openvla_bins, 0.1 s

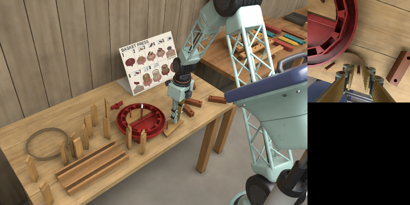R 123 81 1535, -6 76 64, 62 -47 62, 24. Base. Camera 1096, 6 -76 -64

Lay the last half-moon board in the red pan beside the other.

128 128 128 128 128 128 0 128 128 128
